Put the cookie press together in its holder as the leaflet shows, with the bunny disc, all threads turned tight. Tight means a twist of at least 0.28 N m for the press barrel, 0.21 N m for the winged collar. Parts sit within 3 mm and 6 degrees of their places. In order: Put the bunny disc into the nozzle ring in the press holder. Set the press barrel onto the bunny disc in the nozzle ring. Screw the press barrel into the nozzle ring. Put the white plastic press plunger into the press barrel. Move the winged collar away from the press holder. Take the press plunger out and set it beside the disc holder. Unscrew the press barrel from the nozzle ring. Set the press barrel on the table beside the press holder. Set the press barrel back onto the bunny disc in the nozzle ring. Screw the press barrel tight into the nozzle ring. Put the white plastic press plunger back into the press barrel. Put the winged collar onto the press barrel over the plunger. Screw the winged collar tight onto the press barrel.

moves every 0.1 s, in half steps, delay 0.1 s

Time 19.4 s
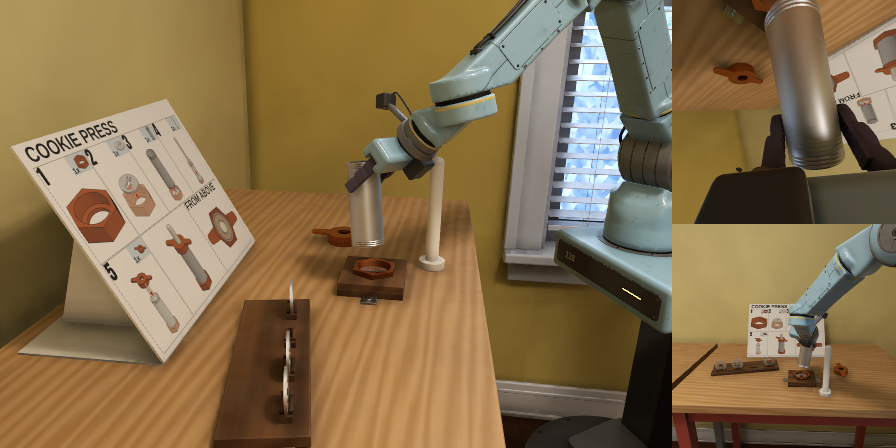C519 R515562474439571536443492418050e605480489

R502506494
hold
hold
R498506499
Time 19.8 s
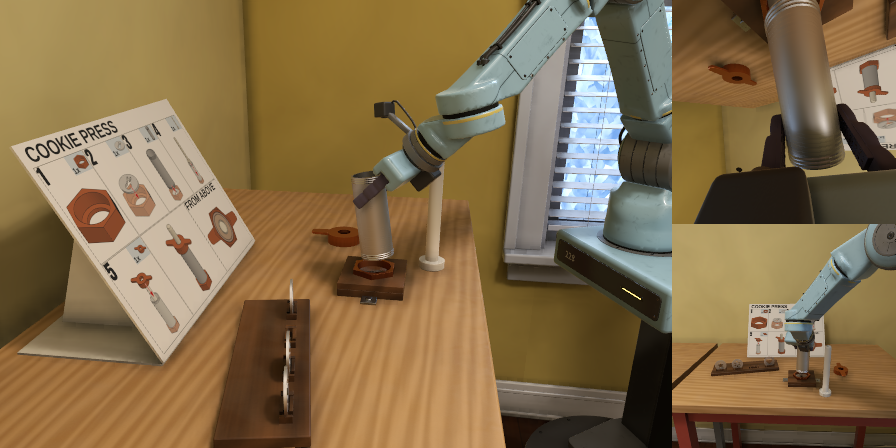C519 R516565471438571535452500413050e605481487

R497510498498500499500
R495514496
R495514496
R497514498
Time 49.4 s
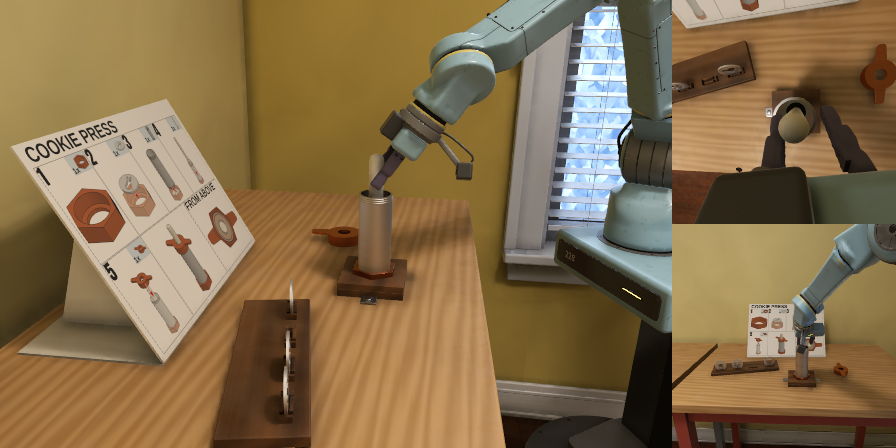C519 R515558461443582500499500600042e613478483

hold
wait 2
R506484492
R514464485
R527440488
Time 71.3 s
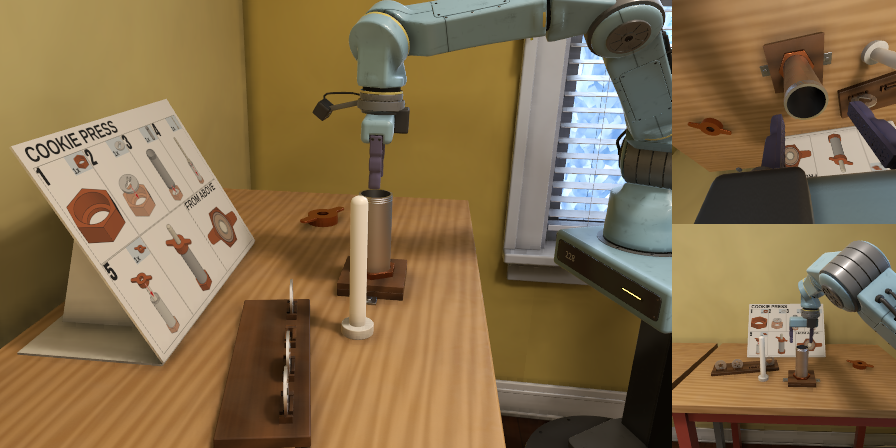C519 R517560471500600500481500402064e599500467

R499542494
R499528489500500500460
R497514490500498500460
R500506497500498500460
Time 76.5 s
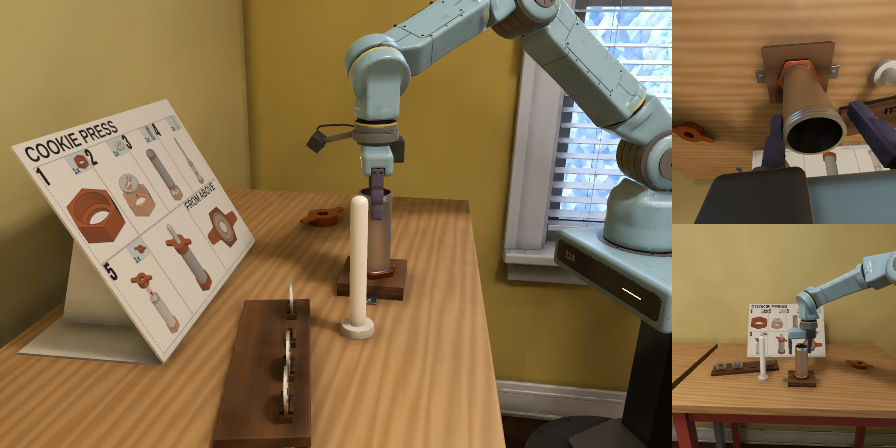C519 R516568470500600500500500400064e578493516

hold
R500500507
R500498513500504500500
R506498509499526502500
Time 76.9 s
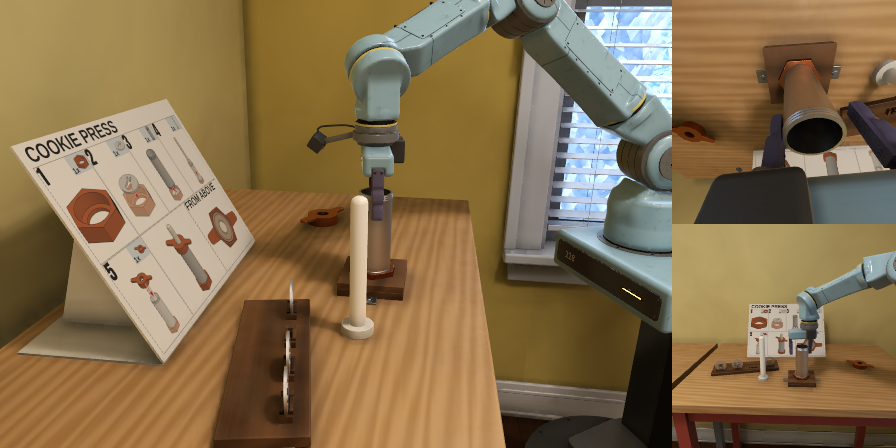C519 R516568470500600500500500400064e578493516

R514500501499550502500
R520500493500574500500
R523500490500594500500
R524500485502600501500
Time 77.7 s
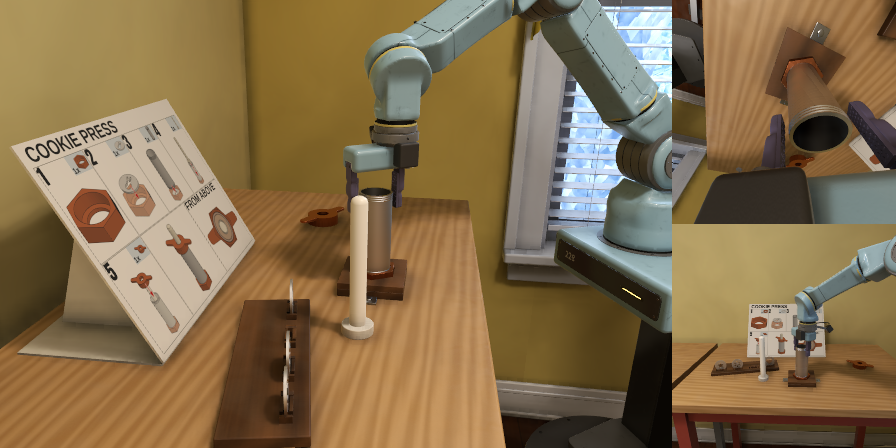C519 R524568465500600500403500475064e587486507

R499500472500604503500
R495500471502606501500
R489500471500608500500
R484500475500610500500
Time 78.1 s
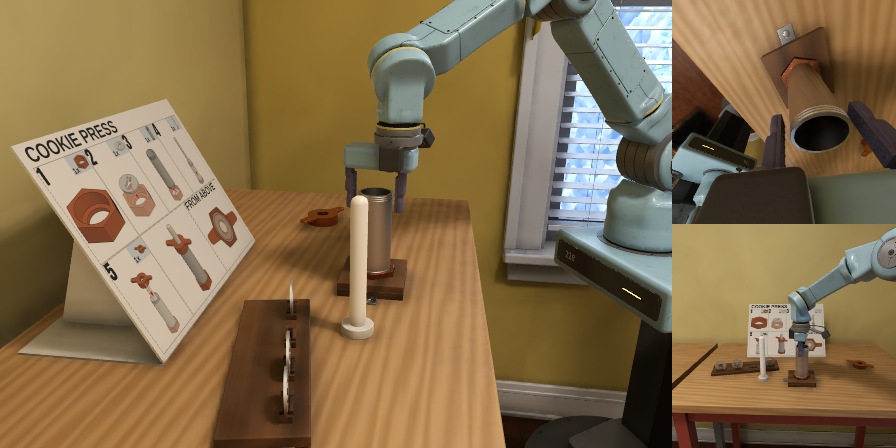C519 R522568459500600500415500553064e588488498

R480500480500610500500
R475500483499612502500
R470502490500610500500
R469500494500608500500
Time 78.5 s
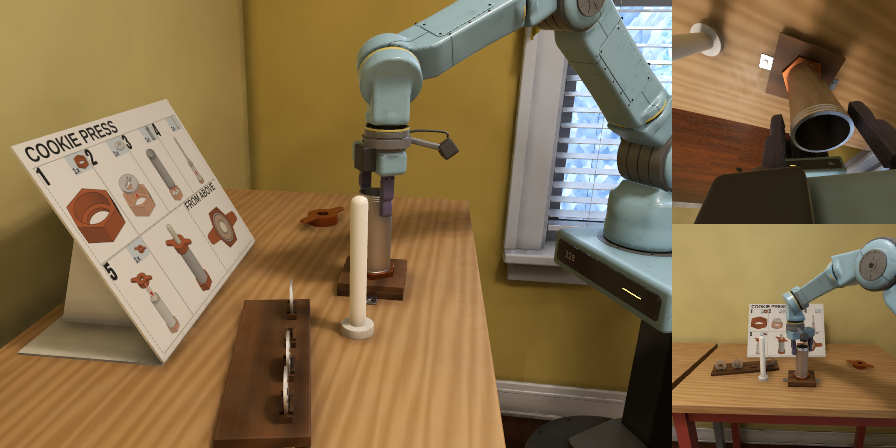C519 R518568456500600500472500596064e588491492

R469500501502612501500
R471498508502610501500
R475500513499610502500
R477500520499610502500
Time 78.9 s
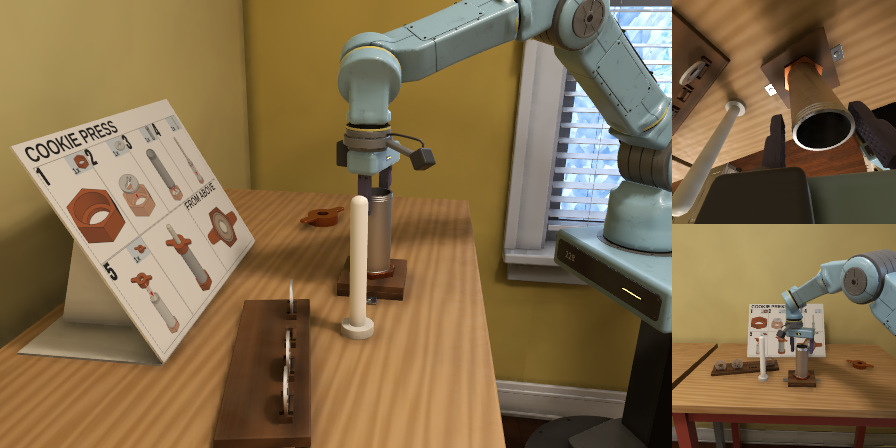C519 R512567457500600501553500585064e586497485

R482500524500612500500
R485500526500612500500
R493500530499610502500
R498498532499608502500
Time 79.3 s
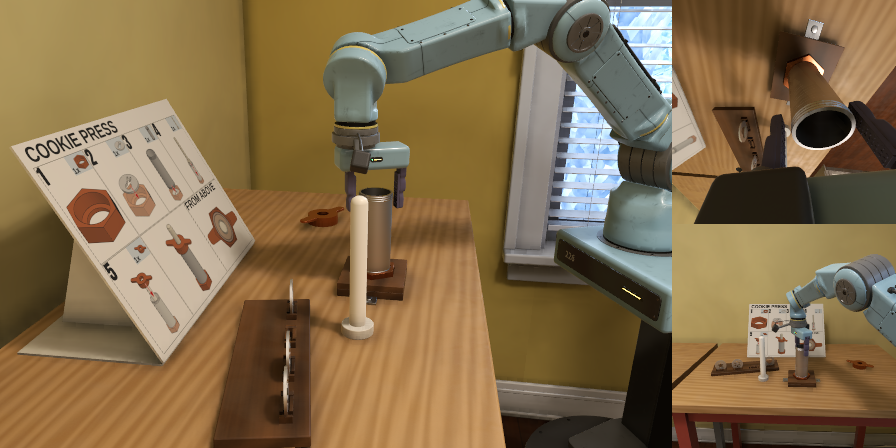C519 R508568463500600500600500507064e586500481

R504498531499612502500
R511500529500610500500
R517500523499610502500e525500471
R521500521499612502500e528502466
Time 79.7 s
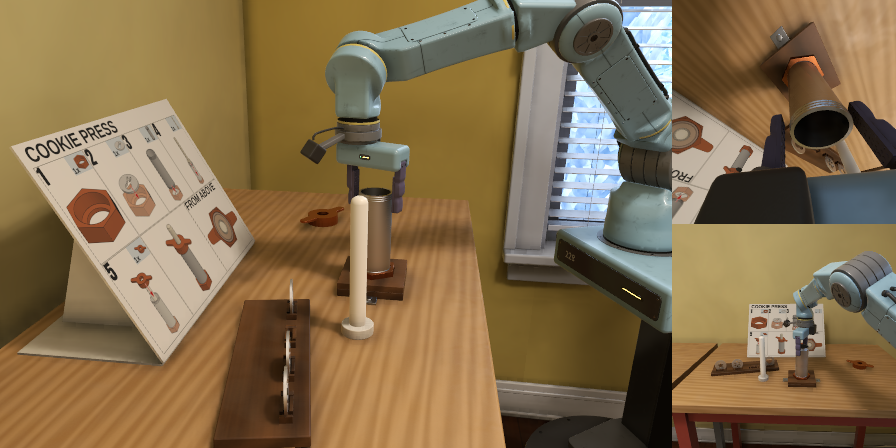C519 R510568469500600500572500430064e590500476

R526500515500610500500e530502465
R527498511500602500500e528504463
R524500505499586502500
R517500501499566502500
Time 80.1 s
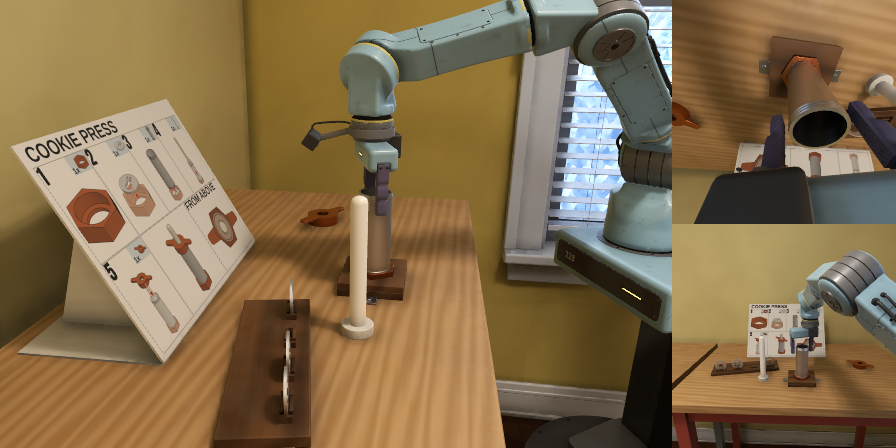C519 R516568471500600500504500400064e596501469

R513500500500548500500
R508500496500530500493
R502500491500512500500
R499500489500502500460
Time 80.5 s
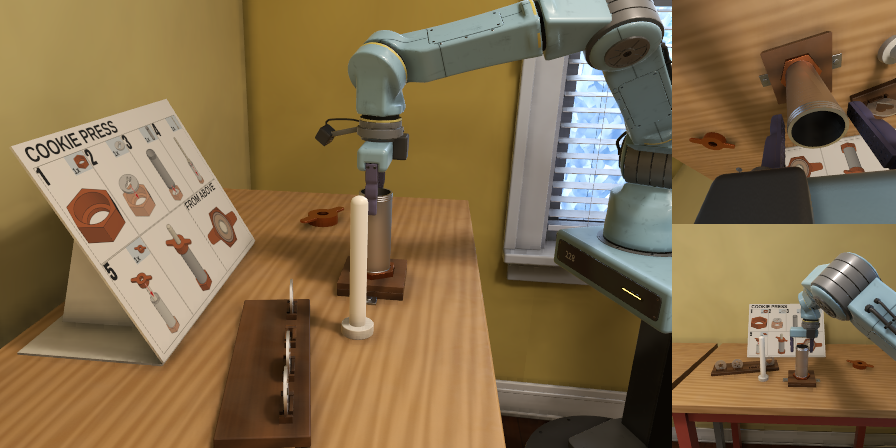C519 R517568471500600500479500402060e598502466

R498500493500500500460
R500500497500500500460
R500500497500500500490
R500500497500498500490
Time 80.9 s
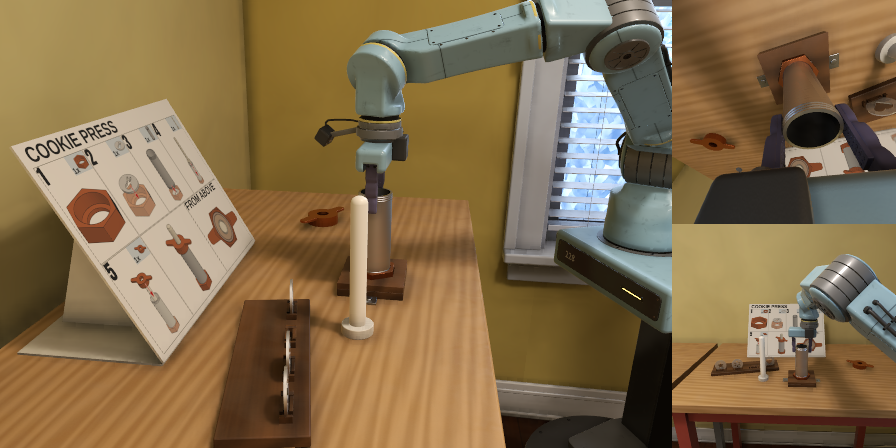C519 R517568470500600500479500402050e598502465

R500500500500498500490
hold
hold
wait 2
R496500499500476500500
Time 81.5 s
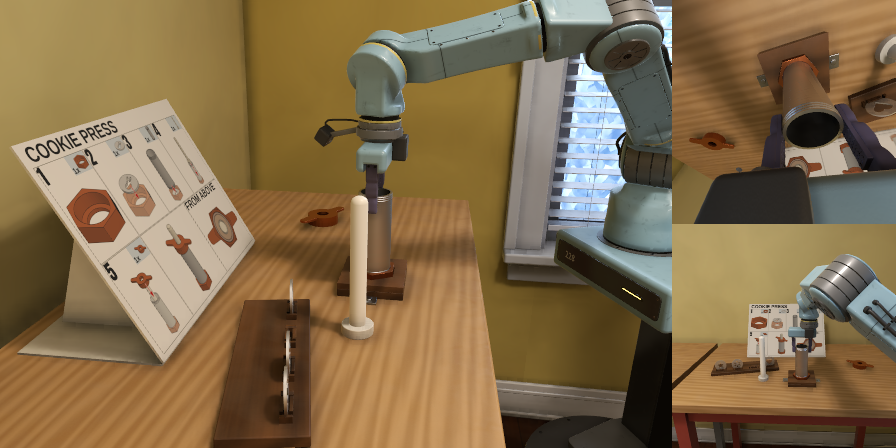C519 R517568470500600500480500402050e598502465

R488500499500446500500
R481502498498418499500
R478502496498400499500
R479502491500392500500
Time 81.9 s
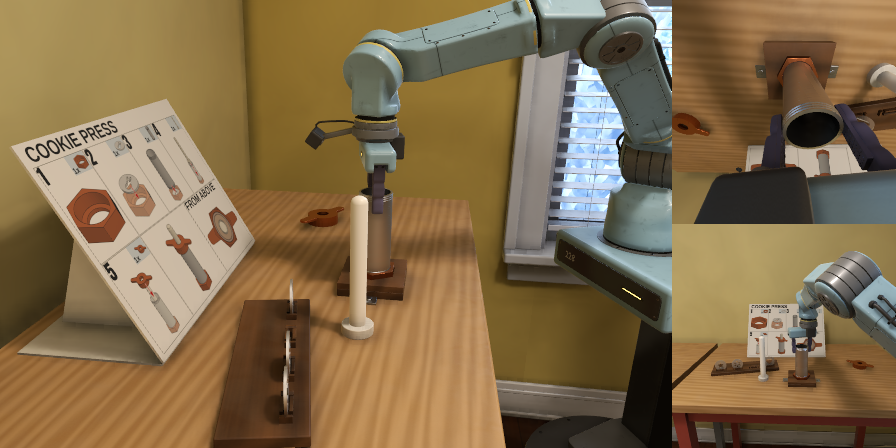C519 R515567469500600500517500401050e595501470

R481502485500390500500
R483502482501390498500
R487502480500390500500
R493502477500390500500
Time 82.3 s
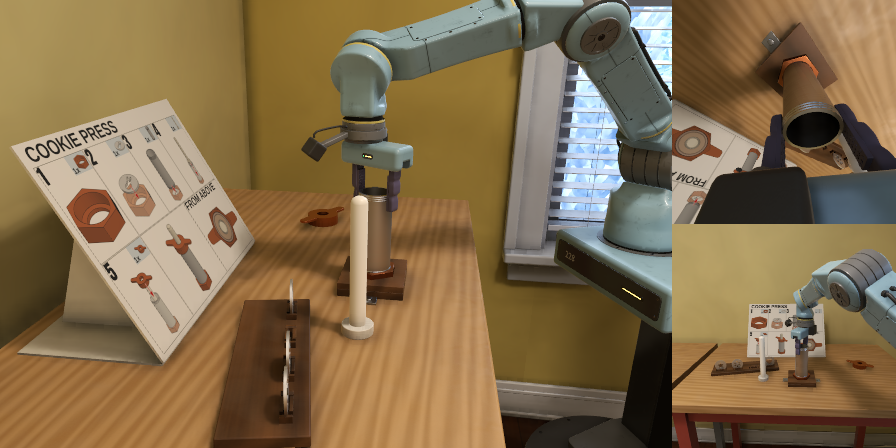C519 R511567467500600500584500446050e590499477

R495504476500390500500
R500504477500390500500
R507504478499390502500
R510504480499390502500
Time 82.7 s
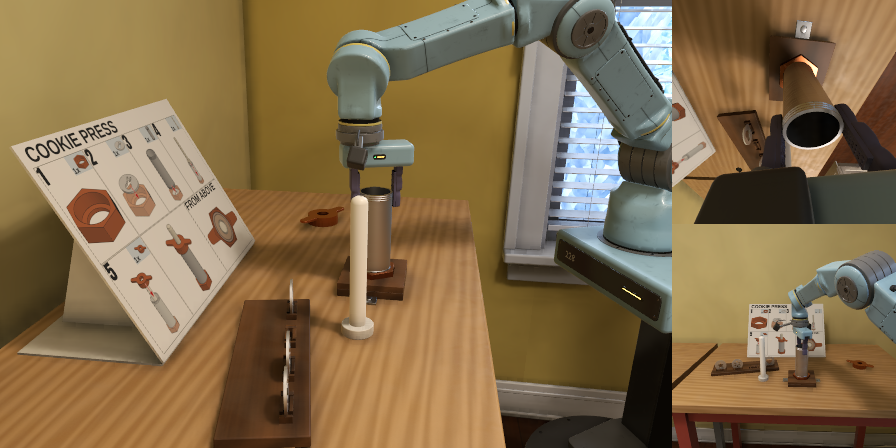C519 R510567461501600500593499536050e587498483

R513504483499390502500
R517504485500388500500
R520504490500390500500
R521504496499390502500
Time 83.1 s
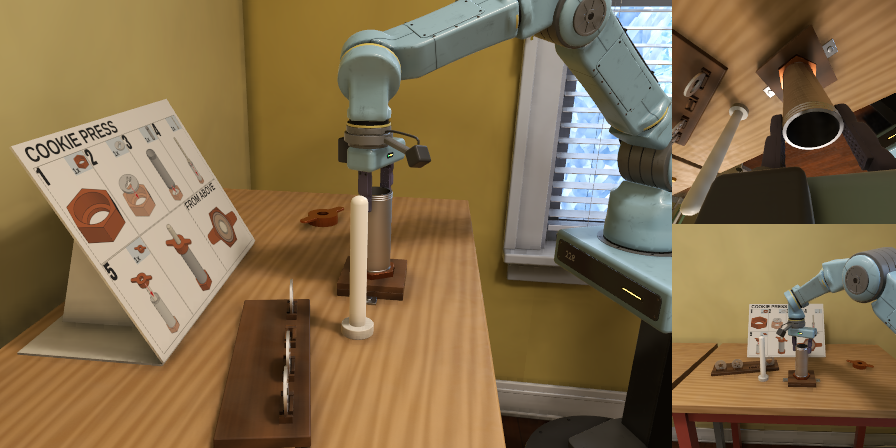C519 R513567458501600500545500589050e587496486

R523506500497388500500
R521506506498390499500
R520506507500388500500
R517506513500388500500
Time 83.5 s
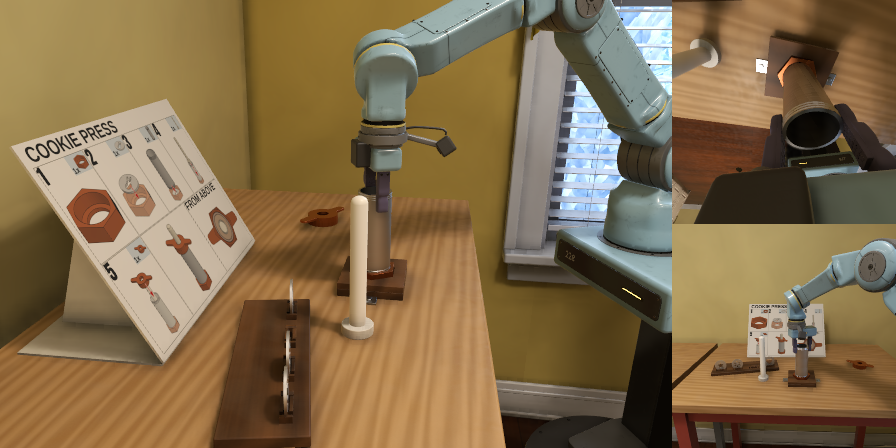C519 R519566458500600500455500589050e588490494

R515506517498388499500
R510506520498390499500
R506508522500388500500
R501508521500392500500
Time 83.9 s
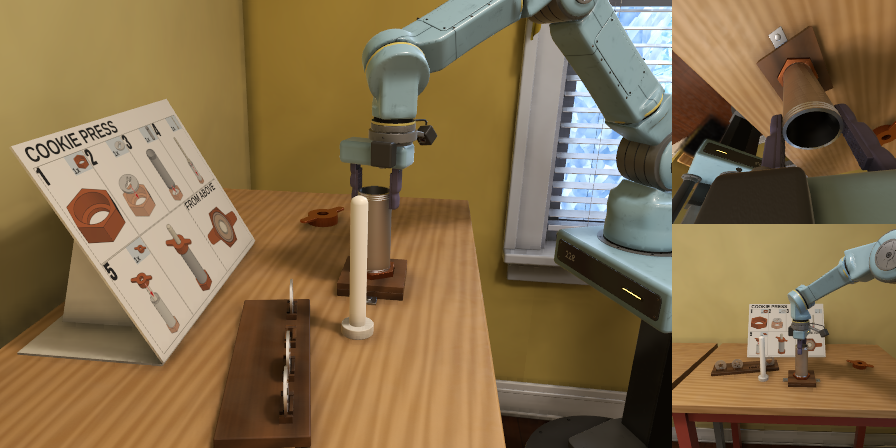C519 R522566461500600500406500535050e588488501

R497508523500392500500
R491508521500394500500
R488508519500398500500
R486508515500400500500
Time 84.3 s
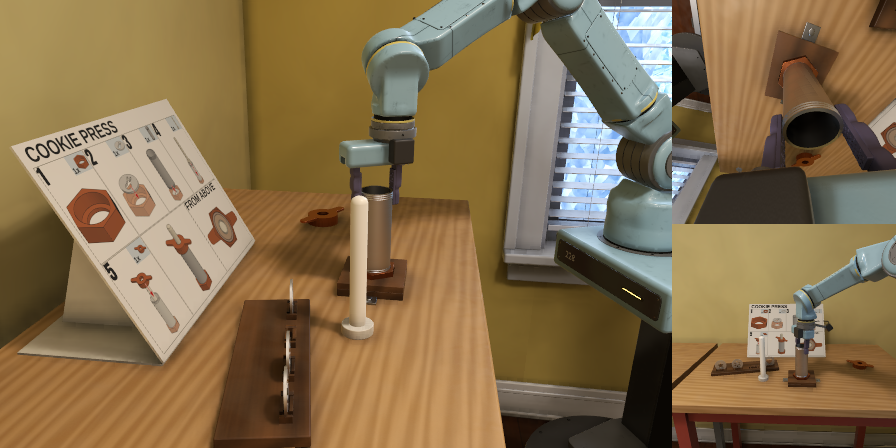C519 R522566466500600500410500456050e585487509

R483508512500398500500
R483510509500404500500
R484510505500418500500
R486510502500438500500
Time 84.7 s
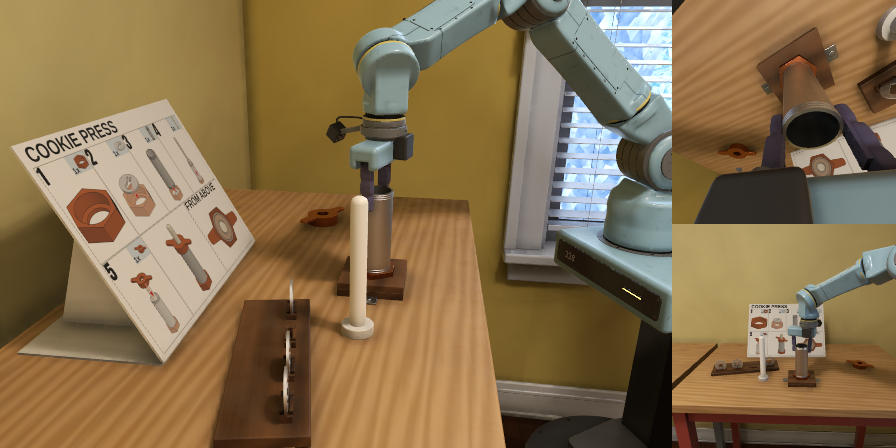C519 R518566469500600500464500407050e581490514

R490510500500456500500
R493510500500472500514
R497510498500488500500
hold
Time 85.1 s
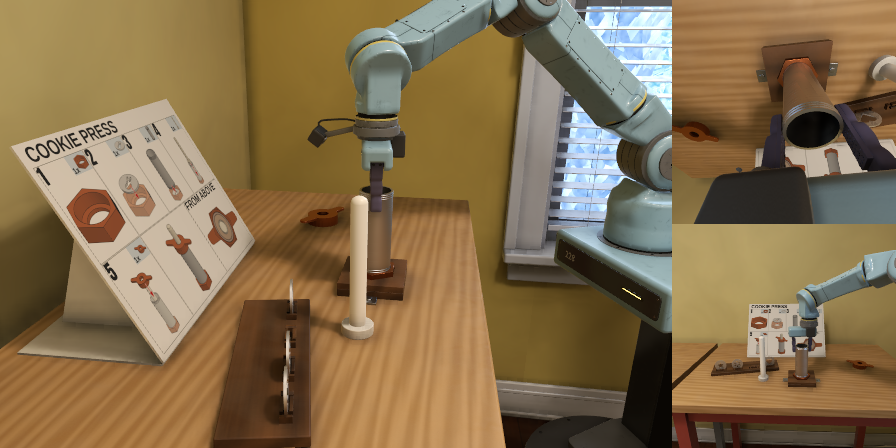C519 R516566470500600500499500400051e579492516

hold
R502500504500508497500
R506500509498518493500
R510502510495538484500
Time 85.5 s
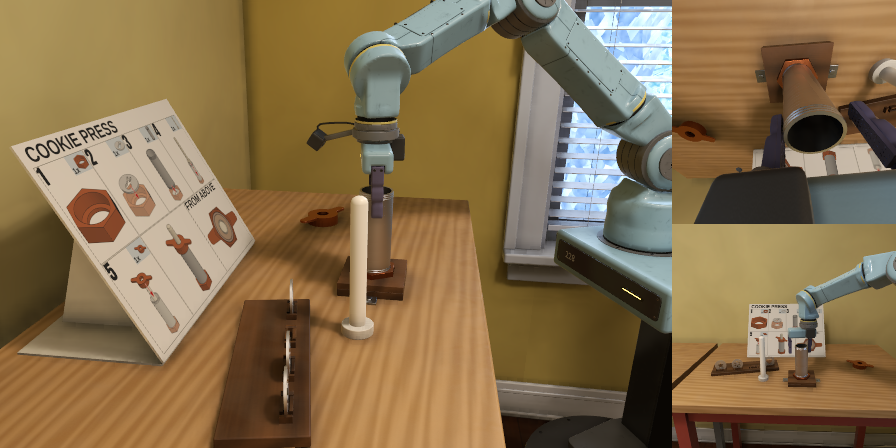C519 R516567470502600499496499400064e578493517

R516502502491558473500
R518504493486570469500
R520502490484576468500
R520502487480574470500
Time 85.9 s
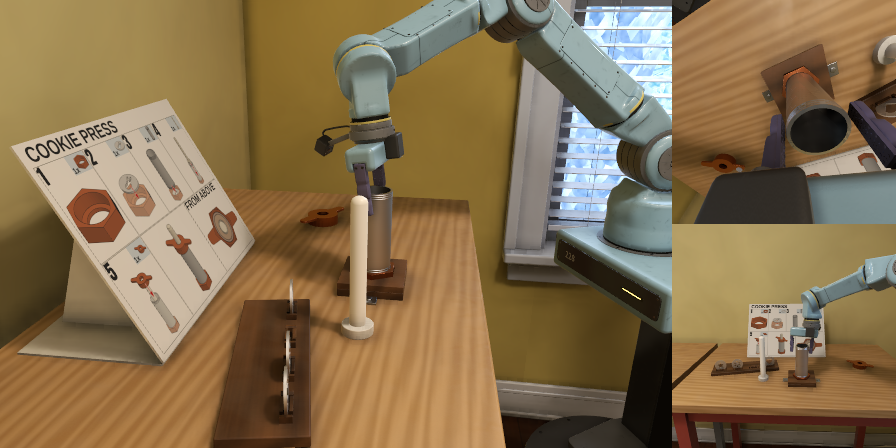C519 R519567470516598489460496408064e576495518

R514504485477572475500
R512504484474572478500
R511502483472570481500
R508504483471568485500
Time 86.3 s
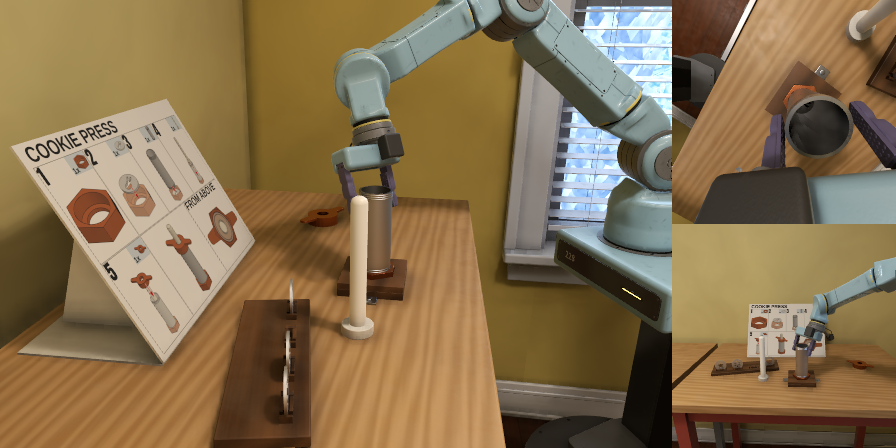C519 R522568467522590462417497444064e577494526

R503504482472564491500e523476533
R501504478471562495500e524478531
R499504479471560498500
R496504482472558501500
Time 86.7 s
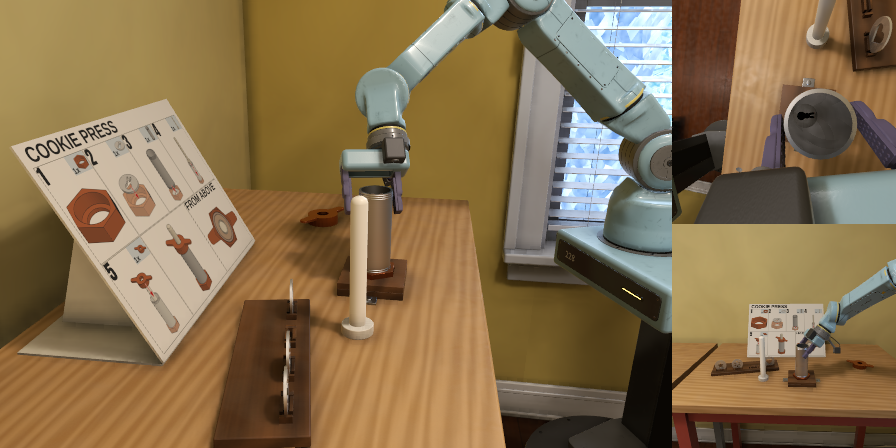C519 R523569462504577436400497491064e581489533

R497506485475552503500
R497506488478546503500
R497506490483538502500
R496502495489526501493
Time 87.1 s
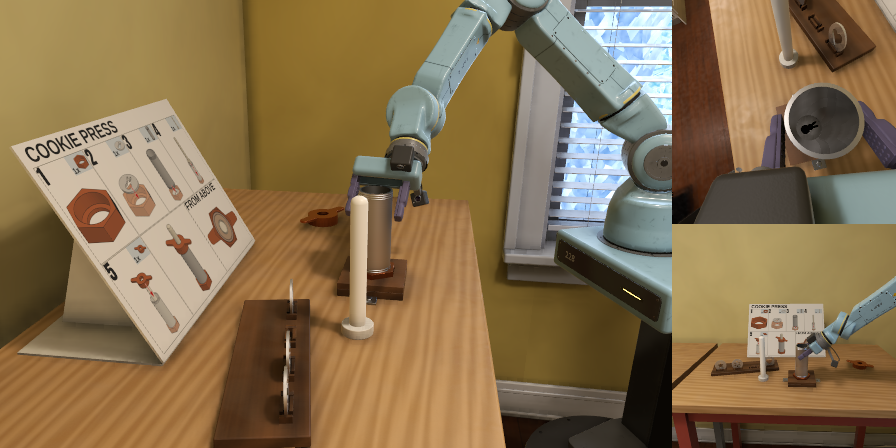C519 R522569459473562426406499534064e581493548

R491500498494514501500
R488500503497504500460
R493500502499500502460
R499500502500500500490
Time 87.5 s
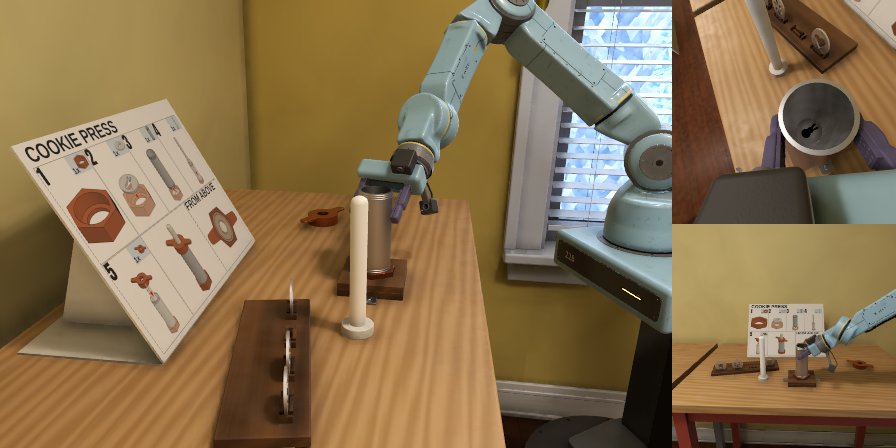C519 R521569459466559427409500542051e579496552

R500500500500500500490
R498500499500500500490
hold
hold
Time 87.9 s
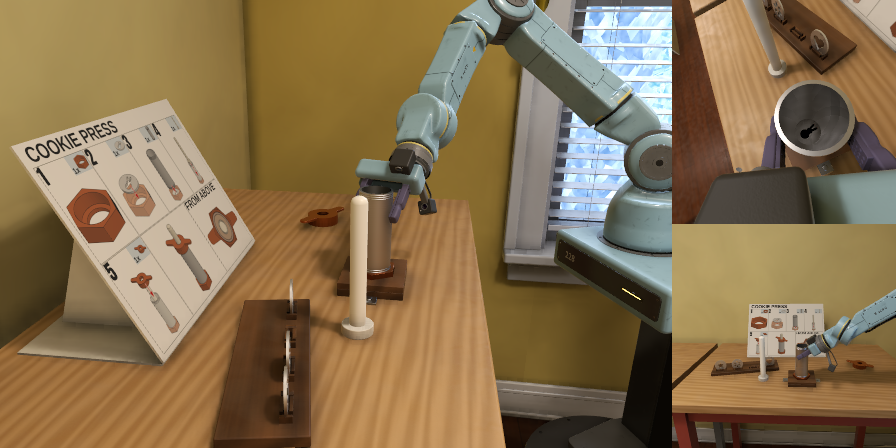C519 R521569459466558426409500542050e579496552

hold
hold
R502500501500486500500
R505500504500470500500
R505496506500458500500
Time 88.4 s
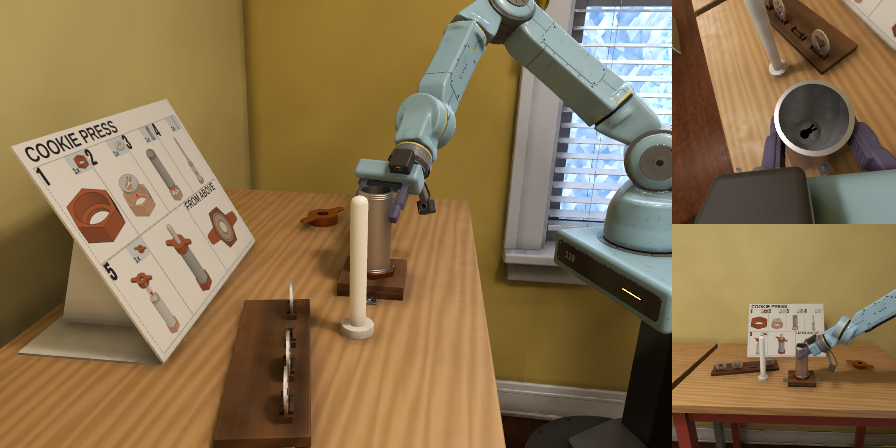C519 R521569459469559425408500539050e579495551

R504494508499452502500
R504490508500460500500
R501484508500472500500
R500468507504484498500
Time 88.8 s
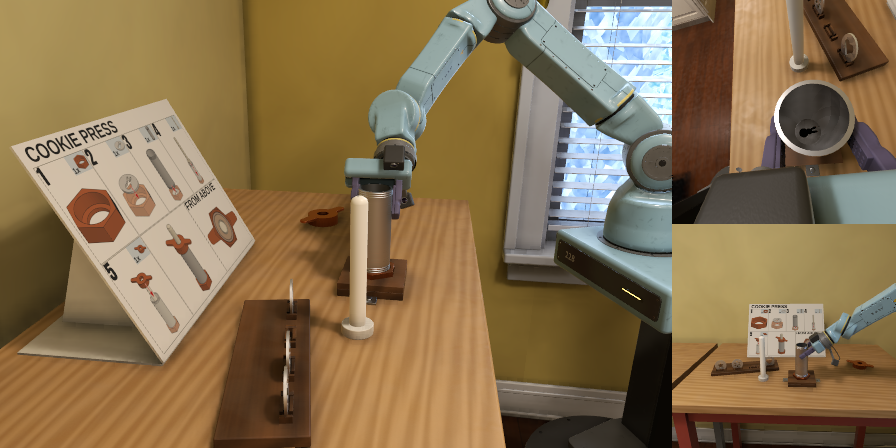C519 R522568461493559420400500508050e578495547

R497460510511492496500
R493468515528498493500
R488486526543504490500
R484498531553506487500
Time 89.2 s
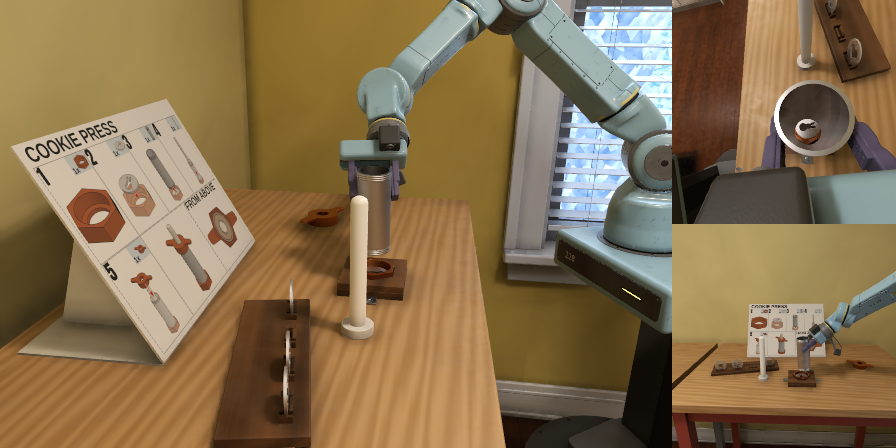C519 R521562463502567426400503501050e581490540

R483508535555506487500
R483518535557506488500
R485528536556508490500
R486534535554508491500
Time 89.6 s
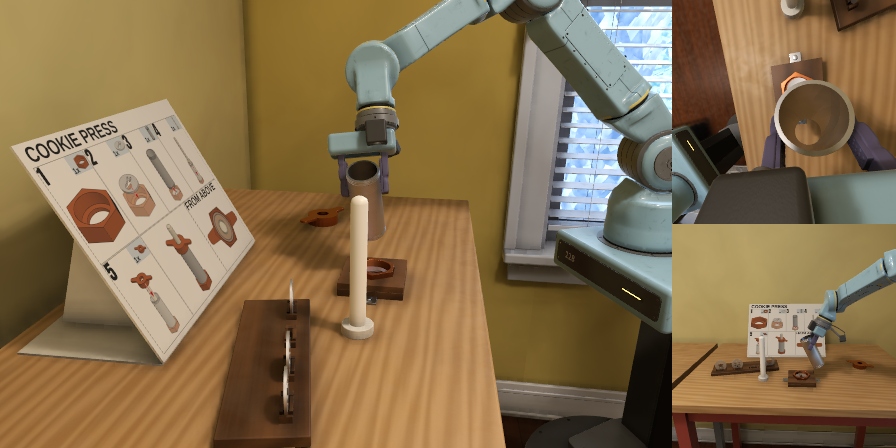C519 R518564471508592462401512510050e583488521

R485540536557508491500
R485544536559508492500
R485548539558506494500
R486550542556506495500
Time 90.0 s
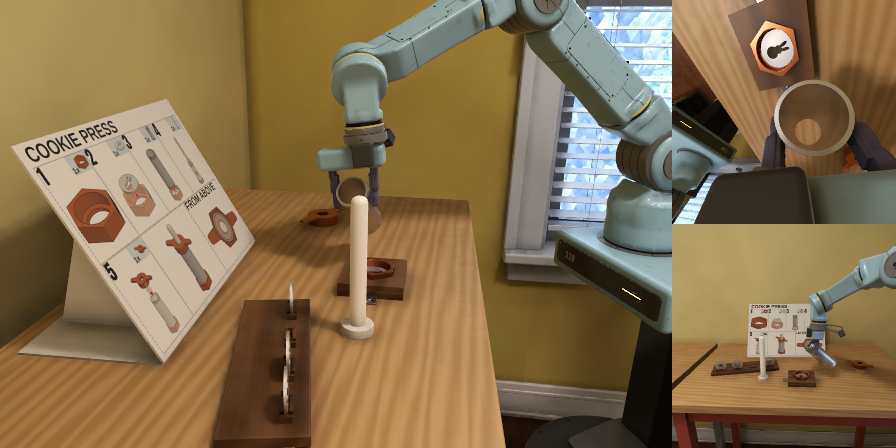C519 R515573480513599502403512522050e578496506

R486552542556508495500
R487550543556508495500
R488550541554506496500
R491548531541504499500
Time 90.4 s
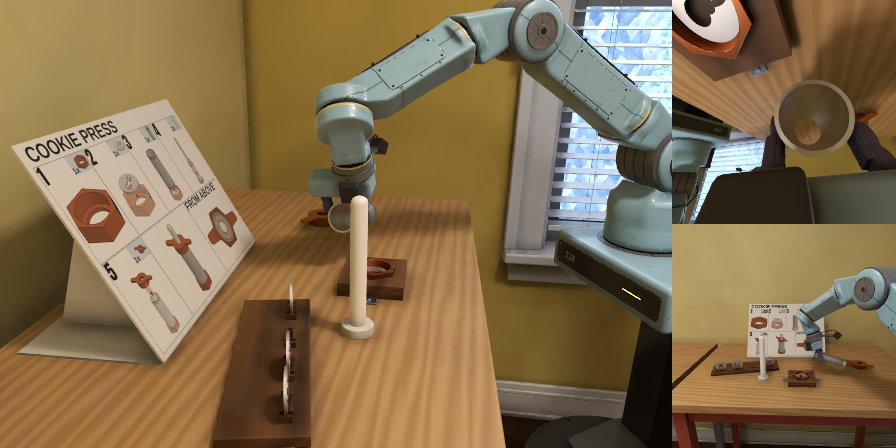C519 R512584489518590541405505531050e573509493

R494550521528502499500
R497540510
R498530503
R500514500
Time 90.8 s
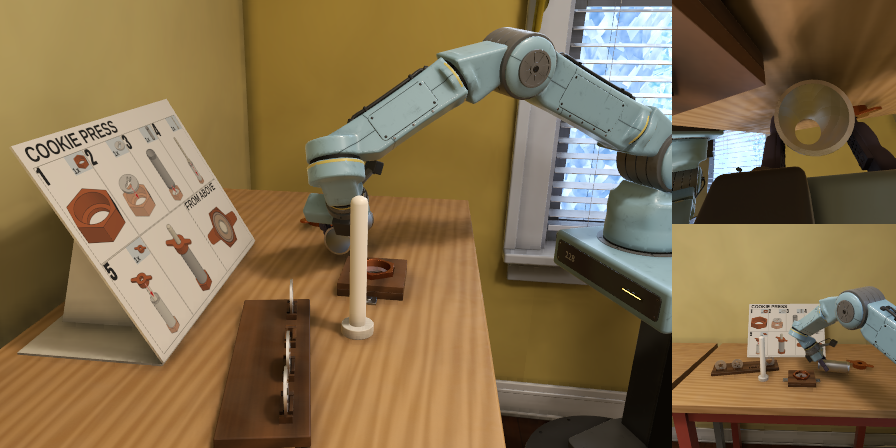C519 R511592493520581555406500533050e570516489

R500506500502500501522
hold
hold
hold
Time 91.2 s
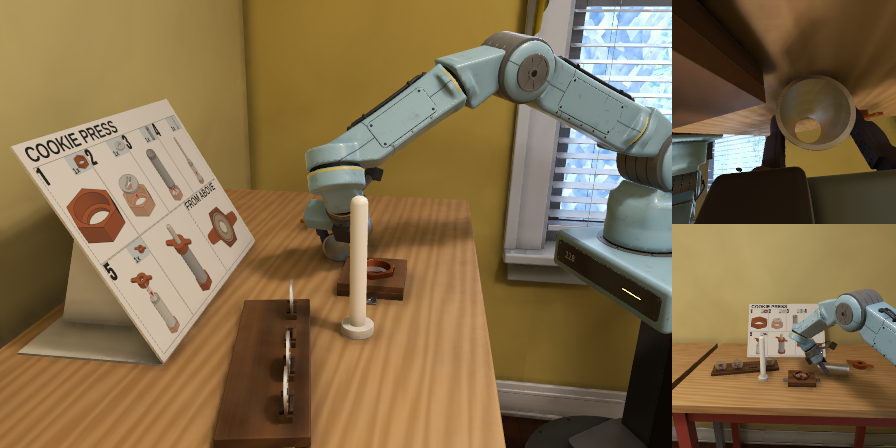C519 R511594493519581555406499533061e570517489

hold
hold
hold
R511492499494500501500
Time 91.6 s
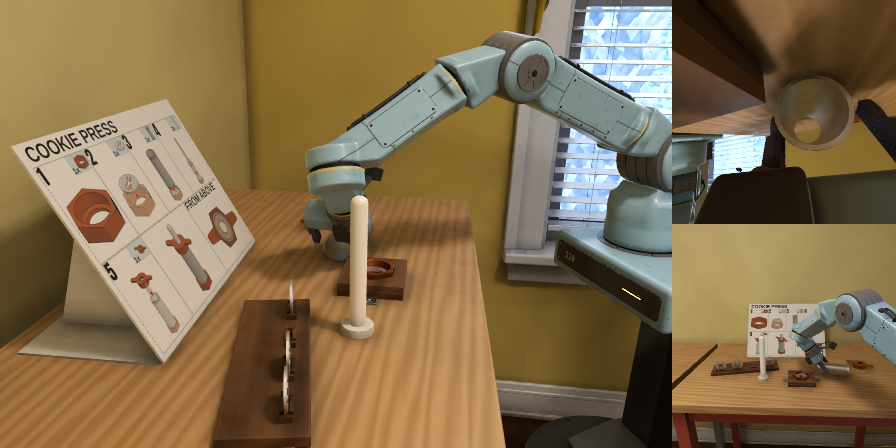C519 R511594493519581556406499533072e570517489

R520486500488500503500
R517488508473500509500
R509496514460500512500
R507496520453500515500
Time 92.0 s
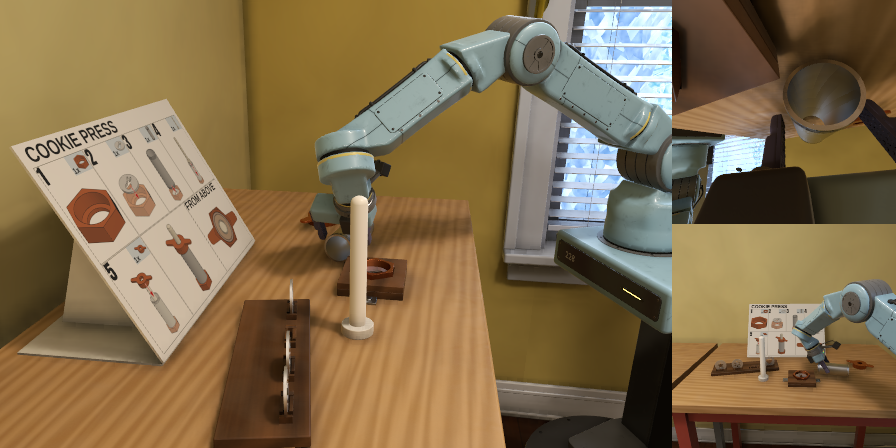C519 R513592493516587547406500533072e573509493

R507496520452500516500
R507496518452502516500
R507496518451502518500
R507494520451500518500
